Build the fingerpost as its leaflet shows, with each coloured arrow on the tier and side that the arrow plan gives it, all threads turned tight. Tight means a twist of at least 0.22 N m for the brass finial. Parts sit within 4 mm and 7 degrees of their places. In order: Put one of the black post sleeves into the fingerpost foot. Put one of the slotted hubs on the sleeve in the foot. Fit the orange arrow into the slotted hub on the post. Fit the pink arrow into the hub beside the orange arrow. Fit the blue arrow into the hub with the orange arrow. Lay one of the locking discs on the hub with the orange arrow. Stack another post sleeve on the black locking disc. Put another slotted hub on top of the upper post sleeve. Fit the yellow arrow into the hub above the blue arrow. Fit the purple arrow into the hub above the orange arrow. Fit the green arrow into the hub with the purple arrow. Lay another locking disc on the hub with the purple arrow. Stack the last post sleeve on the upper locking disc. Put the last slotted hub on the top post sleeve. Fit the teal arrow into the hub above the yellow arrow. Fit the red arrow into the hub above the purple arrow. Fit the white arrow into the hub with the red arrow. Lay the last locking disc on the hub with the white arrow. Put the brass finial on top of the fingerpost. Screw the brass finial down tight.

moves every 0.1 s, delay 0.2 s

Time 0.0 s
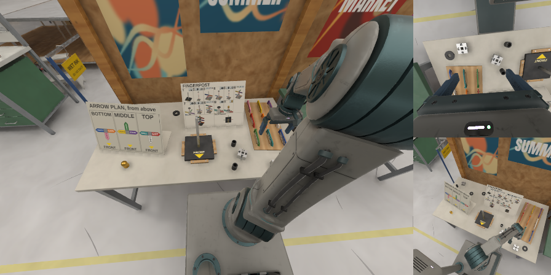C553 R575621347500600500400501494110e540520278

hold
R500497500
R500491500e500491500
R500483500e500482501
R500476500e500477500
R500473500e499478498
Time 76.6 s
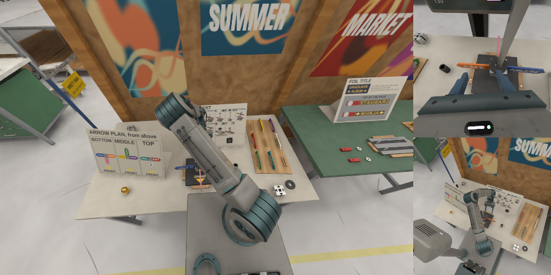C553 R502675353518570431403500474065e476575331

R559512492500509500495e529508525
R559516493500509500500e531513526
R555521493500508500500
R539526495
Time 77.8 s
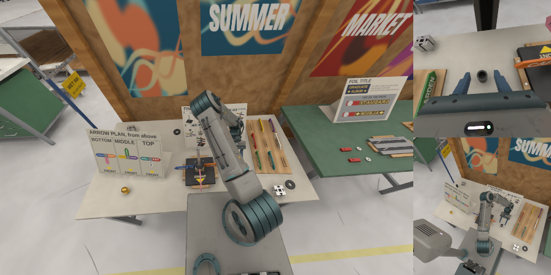C553 R544693348503569428400500496054e499587351

hold
R501513495
R502526490
R502531489e500521506
R501526492e500520505
R501515495e500512503
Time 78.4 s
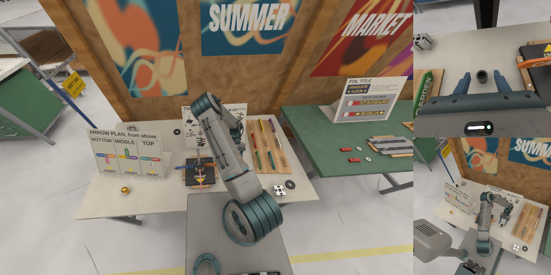C553 R545698346503569428400500496054e499590352

R501505498
hold
R500500500500500500460
R500500500500500500460
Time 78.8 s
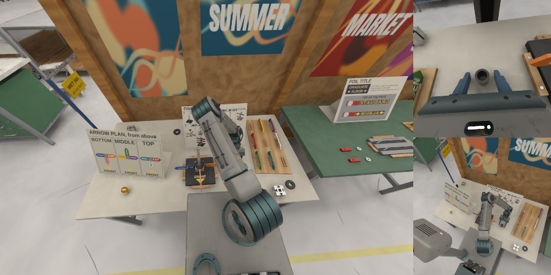C553 R545705343503569428400500496054e499596353

R500500500500500500464
hold
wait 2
R499480501
R497459501500501500500
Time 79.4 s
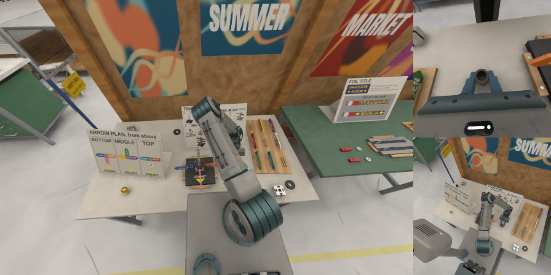C553 R545705343503569428400500496028e499596353

R489445501501507500500e496456484
R479442501500515500500e498456482
R469441503499523500500e501456480
R463443504499528501500e504457479
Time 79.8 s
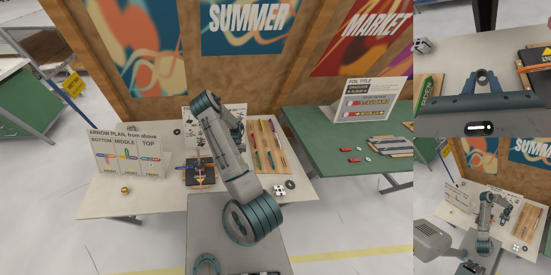C553 R543691344500570429400500500028e498584350

R460445505499530501500e504457476
R458445506499530500500e503457472
R458445507500530500500e502458468
R459445507500530501500e502458463
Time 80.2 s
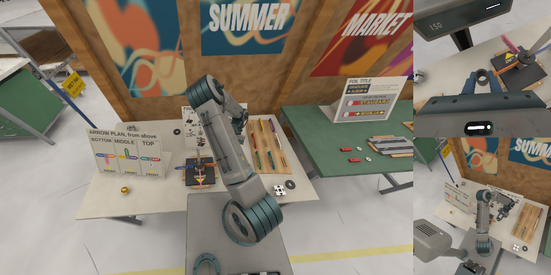C553 R529667345475570433407500536028e499565340

R459446506500530501500e503459458
R460448505499527501500e503461454
R463459499499518501500e502468458
R468472494500509501500e500477466
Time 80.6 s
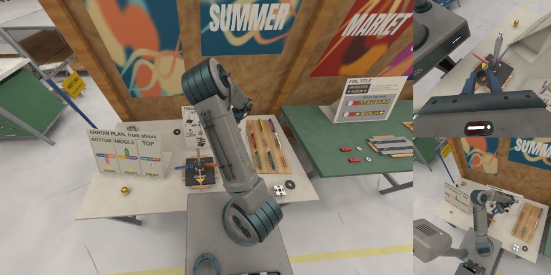C553 R514647347452570448426500568028e499547324

R480487495e500488480
R493496498500501500500
hold
hold
